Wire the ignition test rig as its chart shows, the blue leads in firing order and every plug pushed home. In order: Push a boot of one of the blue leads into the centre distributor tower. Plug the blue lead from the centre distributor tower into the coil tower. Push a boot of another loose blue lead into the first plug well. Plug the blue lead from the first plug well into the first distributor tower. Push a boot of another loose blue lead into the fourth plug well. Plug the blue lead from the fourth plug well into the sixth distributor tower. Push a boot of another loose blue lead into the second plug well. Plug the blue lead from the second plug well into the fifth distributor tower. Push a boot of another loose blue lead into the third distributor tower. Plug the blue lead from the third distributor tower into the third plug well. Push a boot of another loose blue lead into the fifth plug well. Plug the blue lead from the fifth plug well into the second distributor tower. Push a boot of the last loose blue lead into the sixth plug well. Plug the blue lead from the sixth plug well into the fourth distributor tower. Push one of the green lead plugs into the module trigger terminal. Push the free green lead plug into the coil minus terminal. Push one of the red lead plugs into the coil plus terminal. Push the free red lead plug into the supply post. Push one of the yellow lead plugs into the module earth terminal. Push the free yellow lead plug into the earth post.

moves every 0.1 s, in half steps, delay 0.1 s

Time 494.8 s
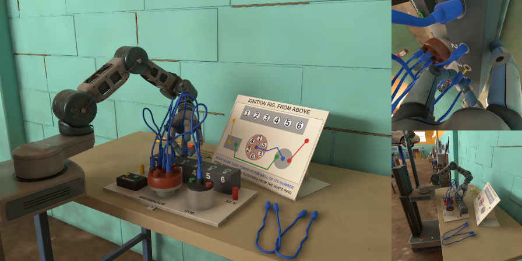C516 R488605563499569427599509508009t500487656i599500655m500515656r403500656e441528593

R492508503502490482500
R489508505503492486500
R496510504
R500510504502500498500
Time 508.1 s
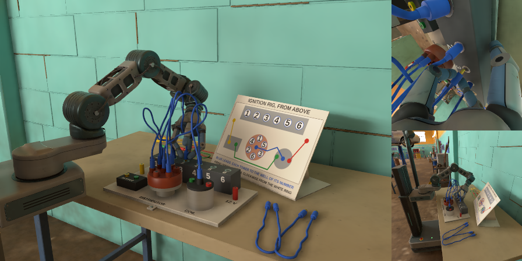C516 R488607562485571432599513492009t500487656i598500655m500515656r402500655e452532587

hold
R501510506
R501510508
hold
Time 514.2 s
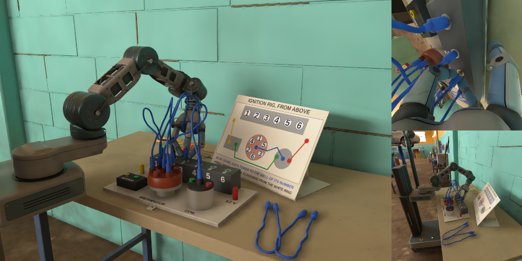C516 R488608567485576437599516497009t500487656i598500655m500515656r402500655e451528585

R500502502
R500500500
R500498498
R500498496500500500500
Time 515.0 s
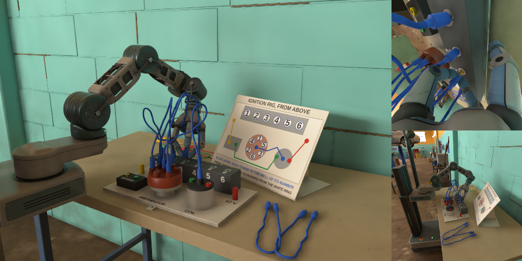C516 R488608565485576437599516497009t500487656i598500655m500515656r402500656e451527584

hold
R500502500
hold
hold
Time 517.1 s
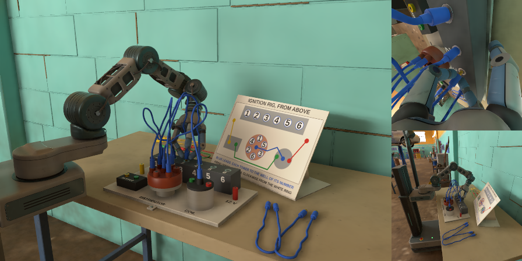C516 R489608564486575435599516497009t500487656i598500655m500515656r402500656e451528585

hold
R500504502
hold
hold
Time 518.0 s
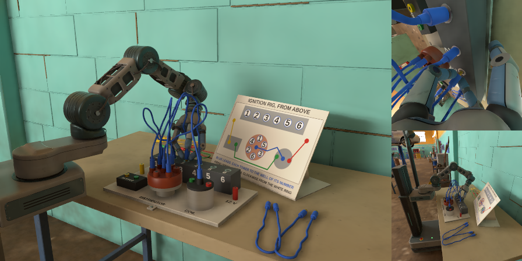C516 R489609564486575435599516497009t500487656i598500655m500515656r402500655e451528585

R499506508502500500500
R497506508504498500500
R497504508508496501500e492476481
R497504508510494499500e487464474
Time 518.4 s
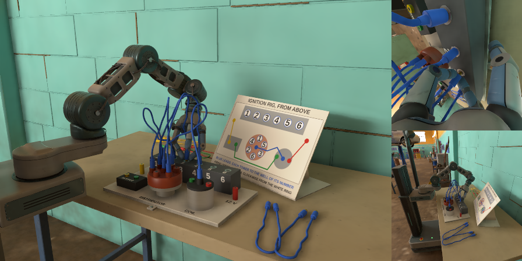C516 R489609565487577437599516498009t500487656i598500655m500515656r402500656e451526583

R497504506517486494500e470438461
R493504507523480490500
R493504507519484492500
hold
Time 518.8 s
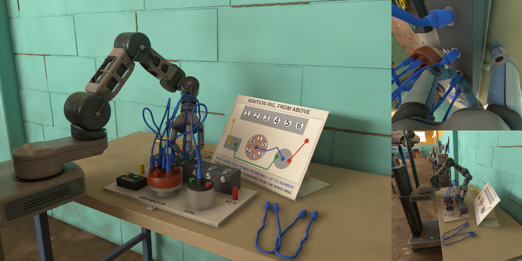C516 R489610565496584445599510510009t500487656i598500655m500515656r402500656e444514575

hold
R498504504
hold
hold
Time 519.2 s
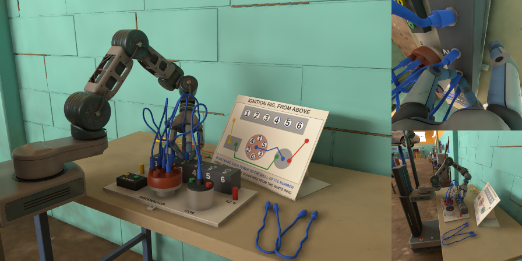C516 R489610566497584446599510510009t500487656i598500655m500515656r402500656e444514575

R498502502
R498502498
hold
hold
hold
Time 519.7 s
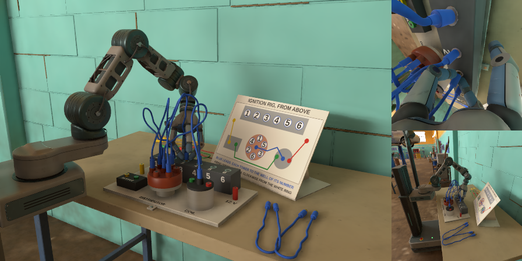C516 R489610565497584446599510510009t500487656i598500655m500515656r402500656e444514575

hold
Rt500513493i499500501m500480488r501500501
R498496500502496498500t500509496m500485492
R496490500503494494500t500507497m500489494
R496486500503494492500t500505498m500492496
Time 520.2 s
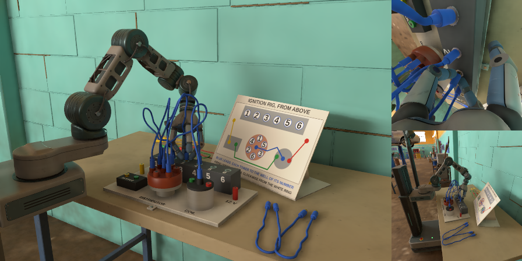C516 R489609565498584447599509511010t500486657i597500656m500515657r403500656e443512574

R496484500t500504498i501500499m500493497r499500499
R498490500500496496500t500503499i504500498m500495498r496500498
Ri507500496m500496498r493500496
Rt500502499i509500495r491500495
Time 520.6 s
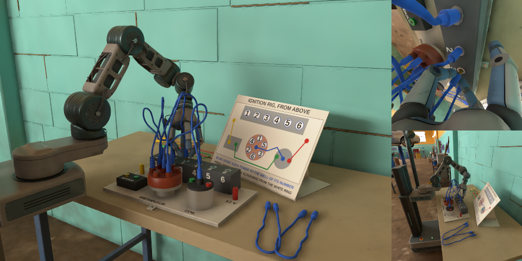C516 R488607565502585447599506514012t500485657i600500655m500516657r400500655e441510573

Ri510500495m500497499r490500495
Ri509500495r491500495
Rt500504498i508500495m500494498r492500495
Rt500511494i504500497m500483491r496500497
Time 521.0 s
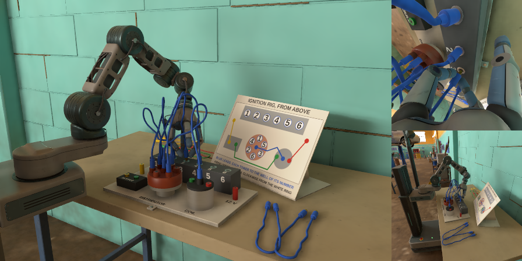C516 R488607565502585447599506514012t500485657i611500649m500516657r389500649e441510573

Rt500519489i500500499m500472483r501500500
Rt500523486i496500503m500467477r505500503
Ri493500505r507500505
Ri493500504r507500504
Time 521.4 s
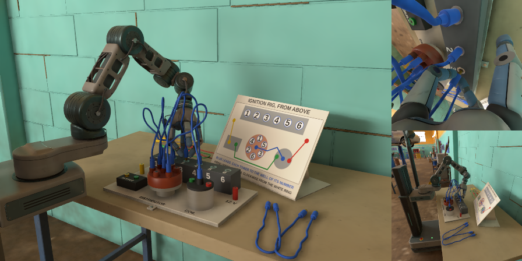C516 R488607565502585447599506514009t500487657i609500650m500515657r392500650e441510573

Ri495500503r507500504
hold
Ri495500502r506500503
hold
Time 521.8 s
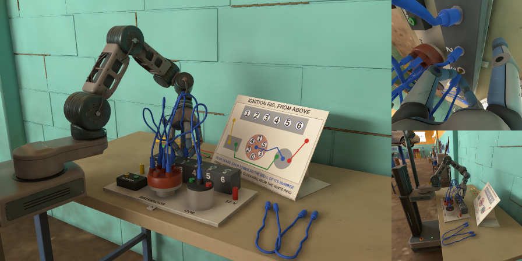C516 R488607565502585447599506514009t500487656i604500653m500515657r398500654e441510573

hold
Ri496500502r503500501
hold
R500502498502500498500
R500504496504498498500
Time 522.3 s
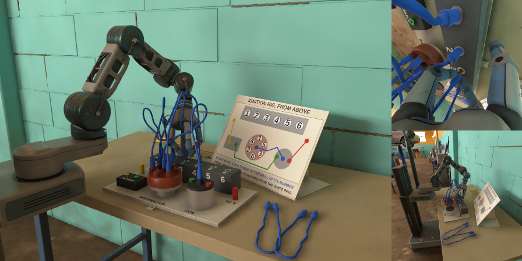C516 R488607565502585447599506514009t500487656i598500656m500515657r403500656e441510573

R500504496504498498500
R500506498
R500506498
R500506500
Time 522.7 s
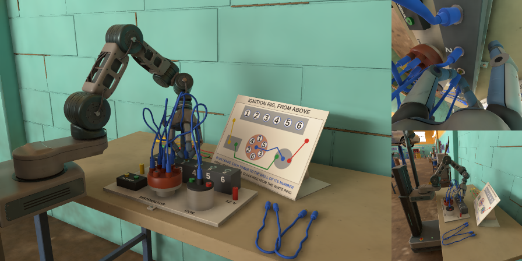C516 R488608565503586449599505514009t500487656i597500656m500515657r403500656e440510572

R500506500
R500508502
R500508504
R500510504
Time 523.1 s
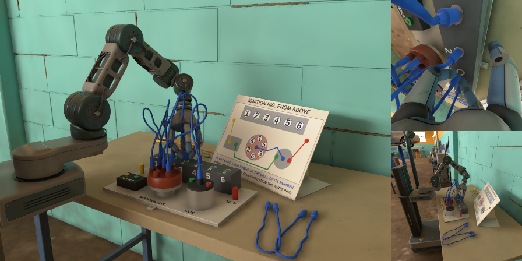C516 R488609565503586449599505514009t500487656i597500656m500515657r403500656e441510572

R502512504
R500500500500500500500
R500498502
hold
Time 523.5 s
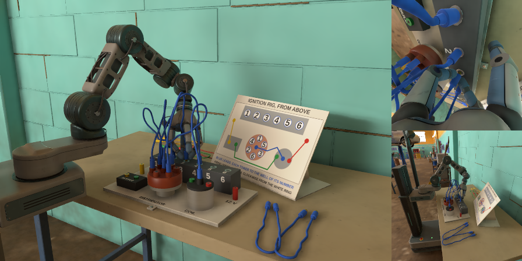C516 R488608565502586449599506514009t500487656i597500656m500515657r403500656e441510572

hold
hold
hold
R499504506500496498500
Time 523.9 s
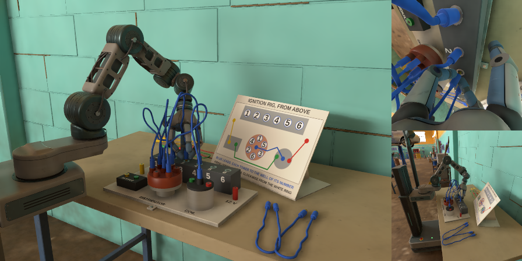C516 R488608565502586449599506514009t500487656i597500656m500515657r403500656e441510572

R499506508500496500500
R499506508500496502500
R501508508500496502500
R499510508502496502500
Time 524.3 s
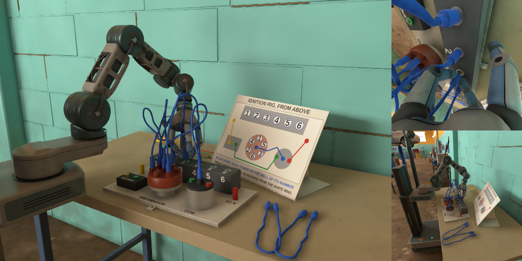C516 R488609565502586449598507516009t500487656i597500656m500515657r403500656e441510572

R499510508
hold
R499508506500498500500
hold
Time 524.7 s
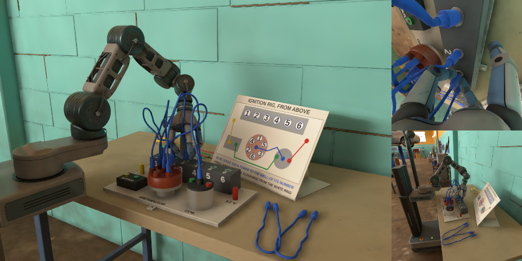C516 R488609565502586449598508517009t500487656i597500656m500515657r403500656e441511572

hold
R499504506
R502504504
Rt500515491i507500497m500475484r493500497
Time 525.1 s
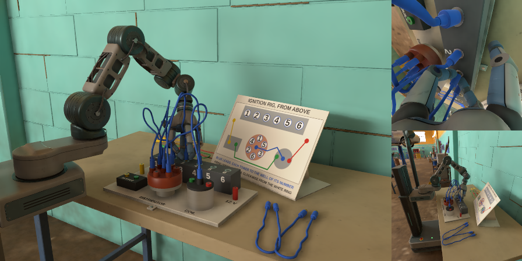C516 R488609565501586449598509517009t500487656i597500656m500515657r403500656e442511572

R500504504t500503497i515500491m500491495r485500492
Rt500495501i519500488m500502500r480500488
Rt500494501i516500489m500504501r482500488
Rt500495501i515500489m500505501r486500490
